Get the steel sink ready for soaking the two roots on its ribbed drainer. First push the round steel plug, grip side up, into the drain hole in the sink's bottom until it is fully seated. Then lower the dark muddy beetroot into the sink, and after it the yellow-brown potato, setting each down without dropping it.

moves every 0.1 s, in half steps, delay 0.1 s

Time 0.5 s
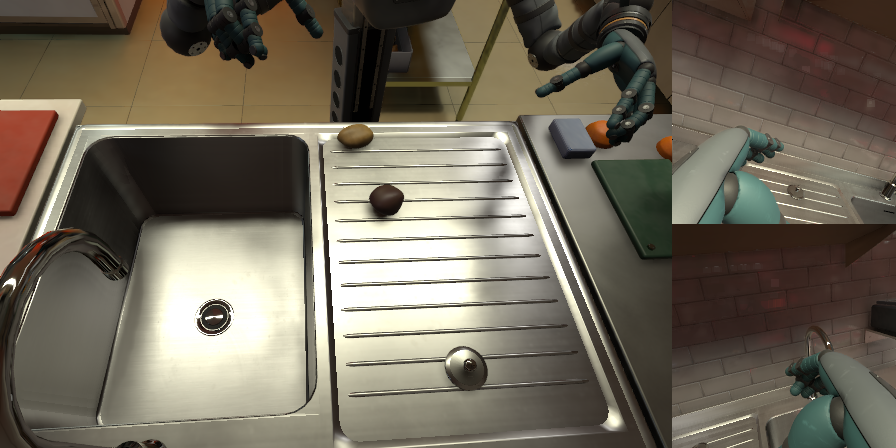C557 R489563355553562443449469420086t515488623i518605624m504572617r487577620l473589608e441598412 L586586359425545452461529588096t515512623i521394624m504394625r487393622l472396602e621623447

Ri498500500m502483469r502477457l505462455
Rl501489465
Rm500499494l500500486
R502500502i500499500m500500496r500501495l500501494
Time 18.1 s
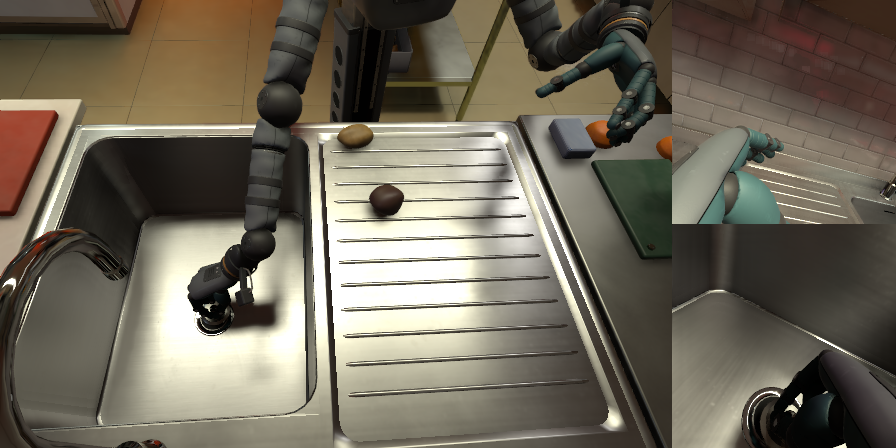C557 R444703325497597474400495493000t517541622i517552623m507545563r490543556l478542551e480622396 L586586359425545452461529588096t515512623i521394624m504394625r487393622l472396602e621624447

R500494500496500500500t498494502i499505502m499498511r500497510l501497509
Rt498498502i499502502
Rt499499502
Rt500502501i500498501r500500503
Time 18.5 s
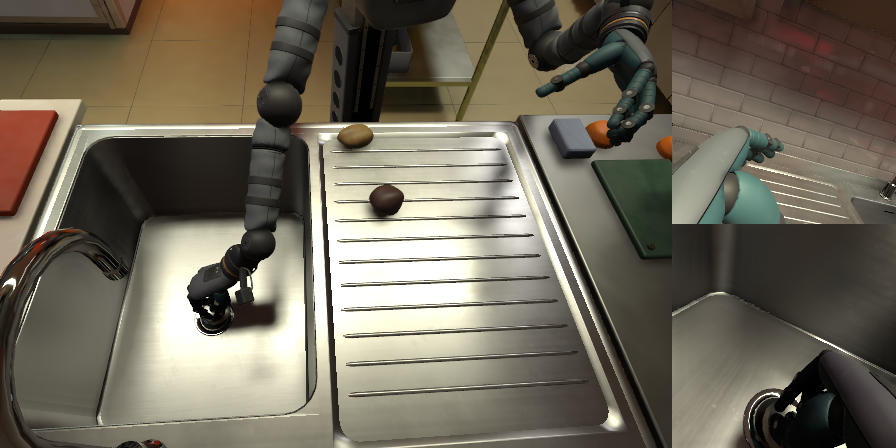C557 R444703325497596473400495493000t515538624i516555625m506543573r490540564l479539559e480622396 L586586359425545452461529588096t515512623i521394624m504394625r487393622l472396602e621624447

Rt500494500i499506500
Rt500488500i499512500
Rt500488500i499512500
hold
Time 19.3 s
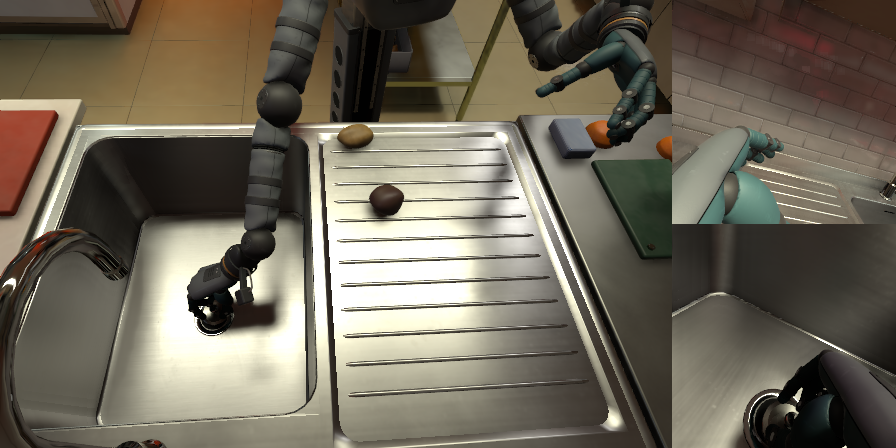C557 R444703324497596473400495494014t515527624i515567626m506543574r490540566l479539560e480622396 L586586359425545452461529588096t515512623i521394624m504394625r487393622l472396602e621624447

hold
R501496506
R501496508502500500500
R501496512504500500500
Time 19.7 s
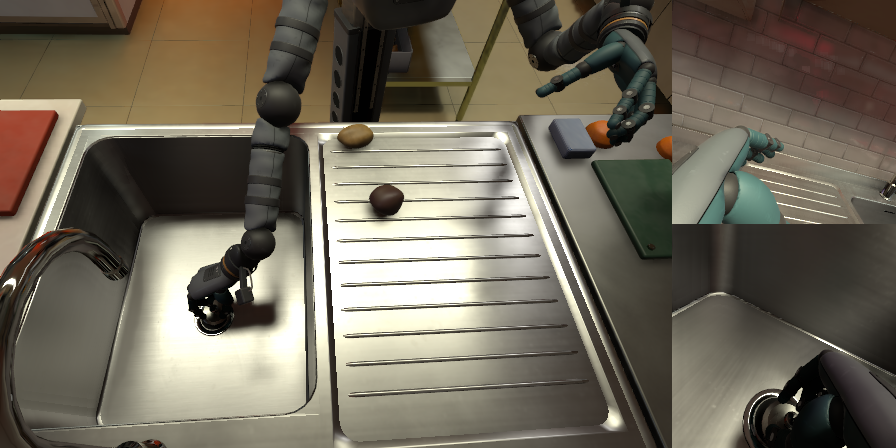C557 R444703325497596473400495493014t515527624i515567626m506543574r490540566l479539560e479622396 L586586359425545452461529588096t515512623i521394624m504394625r487393622l472396602e621624447

R502496516504500500500
R500496520506502499500
R501496522508502499500
R501496522508502499500
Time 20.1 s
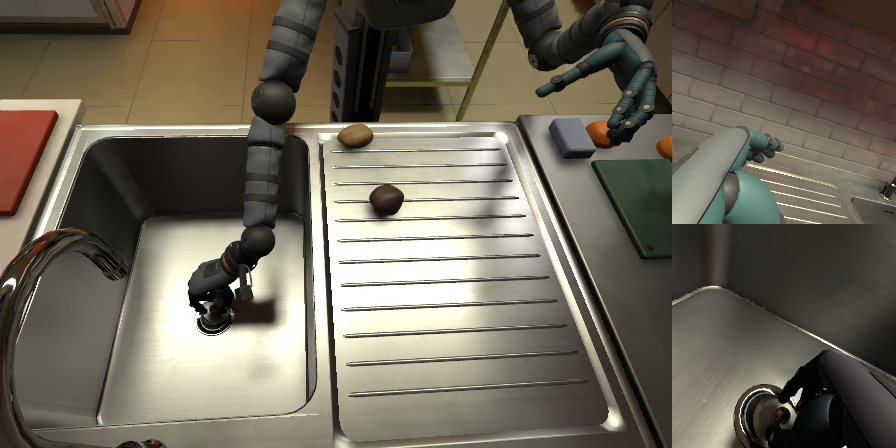C557 R444703328497597477400496494014t515527624i515567626m506543574r490540566l479539560e477624399 L586586359425545452461529588096t515512623i521394624m504394625r487393622l472396602e621624447

R500496520506502499500t500505500i500495500
R502496516504500500500t500506500i500494500
R501496510t500503500i500497500
R501498506502500500500t500505499i500494498m500500499r500500499l500501499
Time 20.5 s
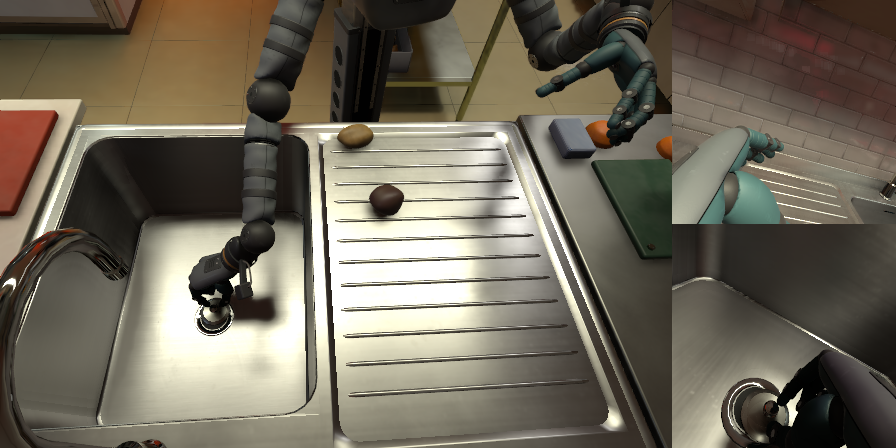C557 R444702331497598481400496495007t515531624i515562626m506543574r490540566l479539560e474625402 L586586359425545452461529588096t515512623i521394624m504394625r487393622l472396602e621624447

Rt500506499i501493498m500500497r500500497l500500497
R502498500498500500500t500499500i500499500m500500499r500500499l500500499
R502496498496500500500t500499500i500501500m500500501r500500501l500500501
R502496496494500499500t500498501i500503501m500500502
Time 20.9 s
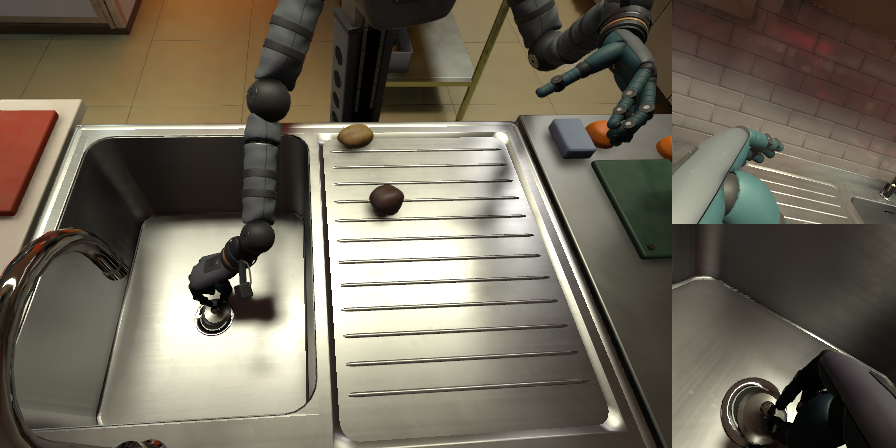C557 R444703331497598481400496495002t515534624i516558625m506543572r490540564l479539558e474625402 L586586359425545452461529588096t515512623i521394624m504394625r487393622l472396602e621624447

R501498494492500499500
R501498494492500499500
R501498494492500501500
R502498496492500501500
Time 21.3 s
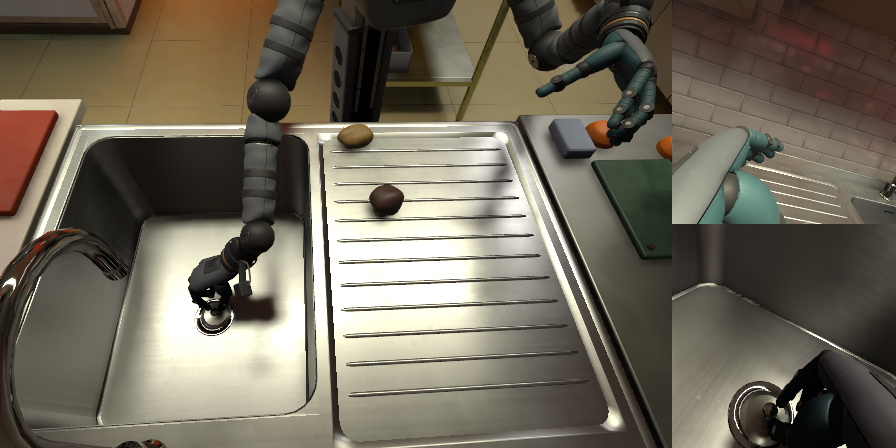C557 R444702329498597476400497495005t515532625i516561626m506543574r490540566l479539560e474625402 L586586359425545452461529588096t515512623i521394624m504394625r487393622l472396602e621624447

R502498498494500499500i499500500
hold
R500496500
Rt501501499
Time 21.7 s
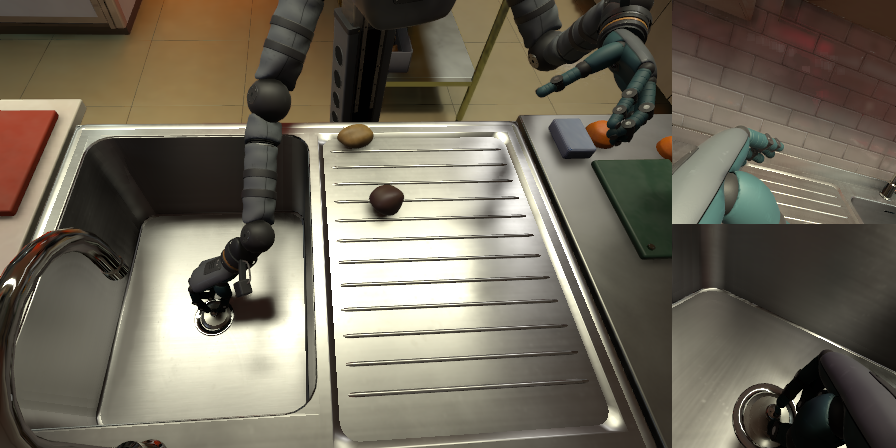C557 R444703328498596472400497495006t514532625i515561626m506543574r490540566l479539560e474625402 L586586359425545452461529588096t515512623i521394624m504394625r487393622l472396602e621624447

Rt501502499
hold
R500498500
R498496498i500499499
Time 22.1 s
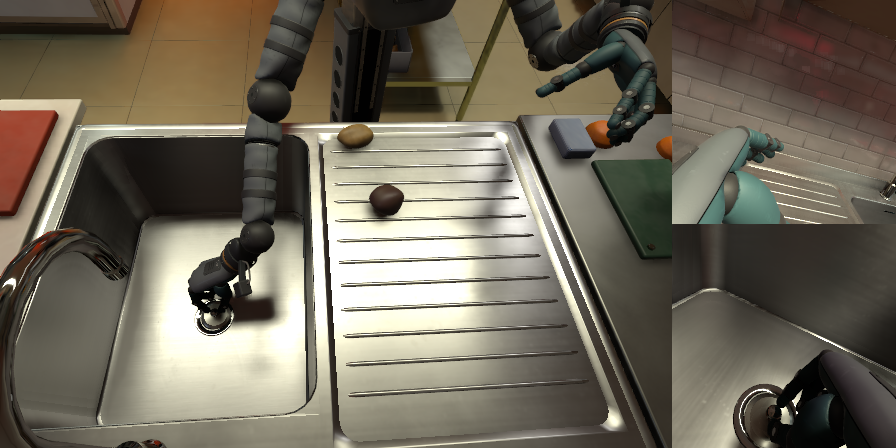C557 R444703328498596472400497495006t514532624i515561626m506543574r490540566l479539560e474625402 L586586359425545452461529588096t515512623i521394624m504394625r487393622l472396602e621624447

R498496498t502503499
R498498498
R498500500496500500500t502504499i500499500
R498502502t502508499i501495499m500500498r500500498l500500498
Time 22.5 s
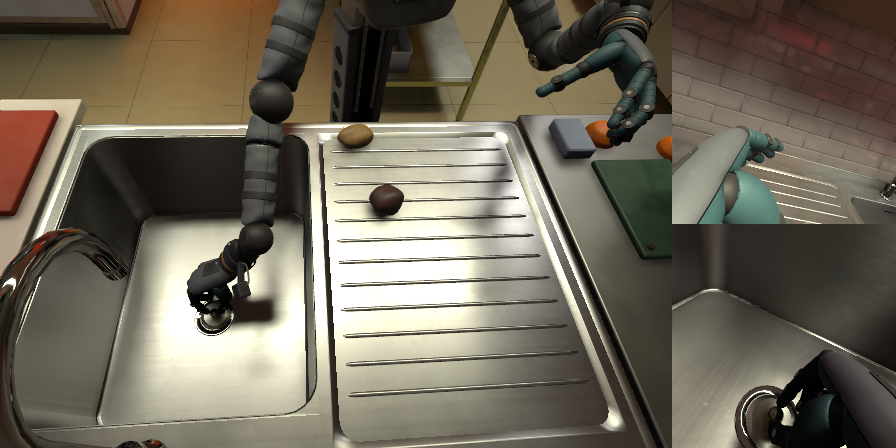C557 R443703327499596472400497495007t514531624i515561625m506544574r490540566l479539560e475624401 L586586359425545452461529588096t515512623i521394624m504394625r487393622l472396602e621624447

R498504502t502507499m500500497r500500497l501500497
R500506502m500500497
R500506504i500497499m500500497r500500497l501501497
R500506504m500500497r500500497
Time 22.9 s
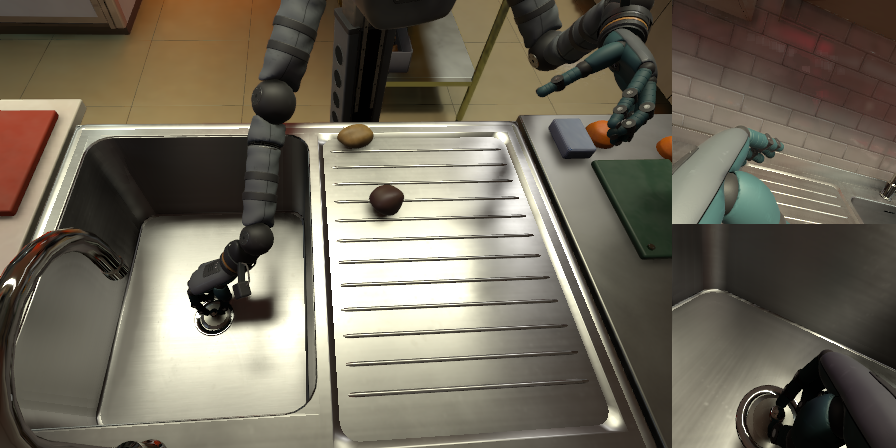C557 R443704327498596471400497495007t513530625i516560625m506544571r490540563l479539557e476624400 L586586359425545452461529588096t515512623i521394624m504394625r487393622l472396602e621623447

R500506504m500500497l500500498
R500498502m500500497r500501498l500501498
hold
hold
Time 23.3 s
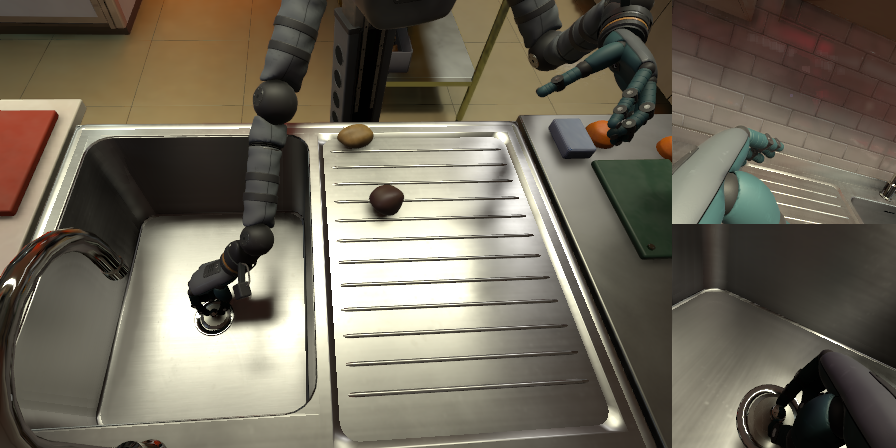C557 R443704327498596471400497495007t513531625i516560625m506544568r490541560l479540554e477624399 L586586359424545452461529588096t515512623i521394624m504394625r487393622l472396602e621624447

hold
R498498504
hold
Rm500500499
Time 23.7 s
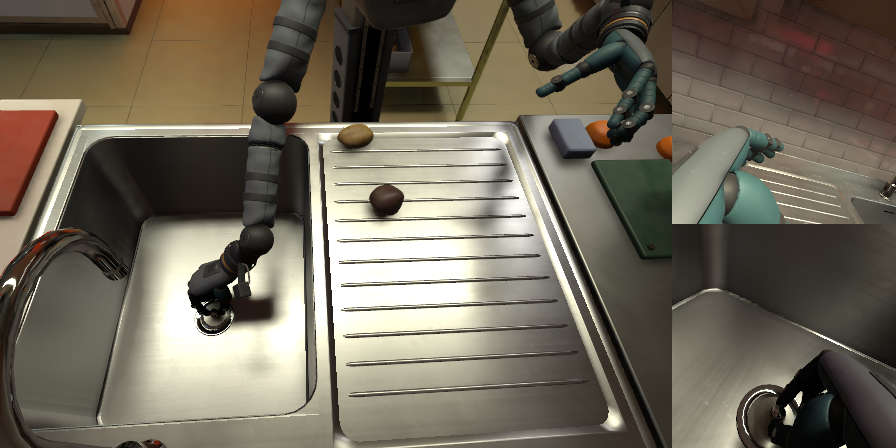C557 R443704327498596471400497495007t513531625i516560625m506544567r490541559l479541554e477624399 L586586359424545452461529588096t515512623i521394624m504394625r487393622l472396602e621624447

Rt501503500i500498500
R498496504t500499500i500501500m500500501
Rt500499500m500500501
R500496504t500499500i500502500
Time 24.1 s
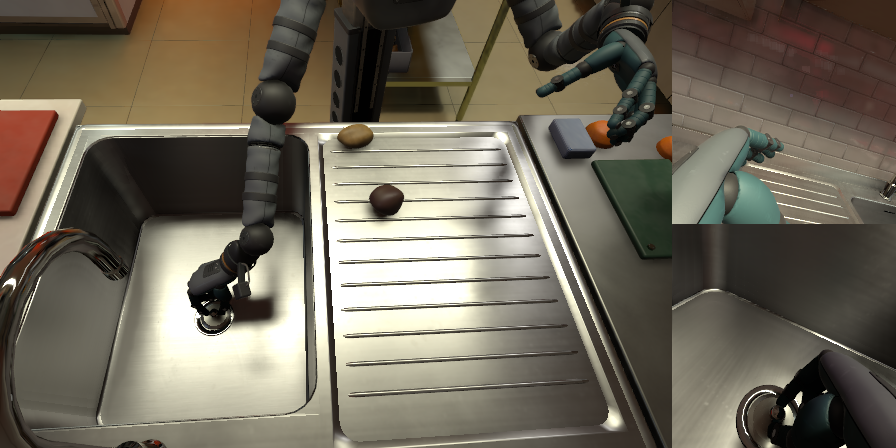C557 R443704327498596471400497495009t513529625i516561625m506544567r490541559l479541554e476624400 L586586359425545452461529588096t515512623i521394624m504394625r487393622l472396602e621624447

Rt500498500i499503500
R500494504t500496500i499504500
R500492504t501493499i499508500m500500502r500500502l500499502
Rt502495499i500507500l500498503
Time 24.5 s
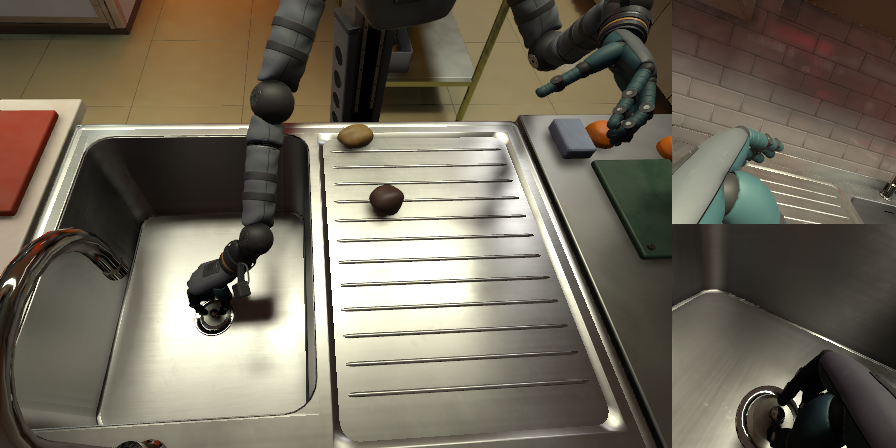C557 R443703327498596471400497495013t513526625i515564625m506544567r490541559l479541554e476625400 L586586359425545452461529588096t515512623i521394624m504394625r487393622l472396602e621624447

Rm500500502
Rt501500500m500500502r500500502l501499503
Rm500500502l500500502
R502496502m500500502r499500502l500500502
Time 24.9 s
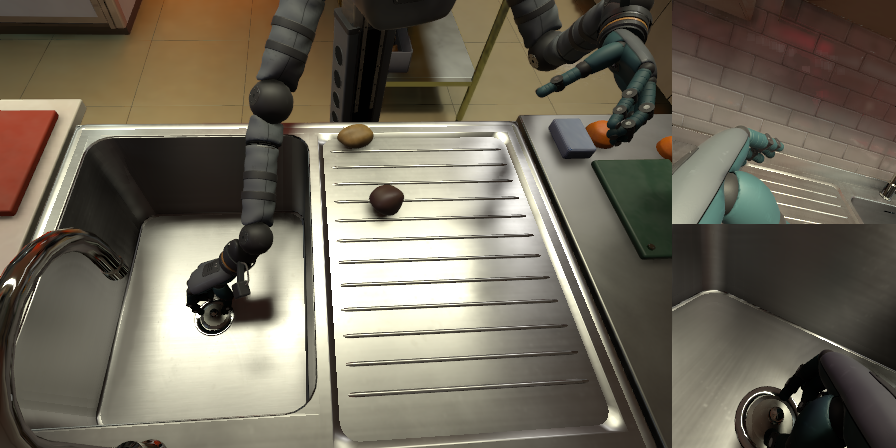C557 R443703327498596471400497495020t515522624i515571625m506544570r491541562l479539557e475625401 L586586359425545452461529588096t515512623i521394624m504394625r487393622l472396602e621624447

Rm500500502r499500502l500500502
R500490504m500500502e500494500 L500492502e500492498
R500476504m500500502r500500502e500480500 L500478502e500478498
R500460504m500500502e498466502 L500462504e500464496
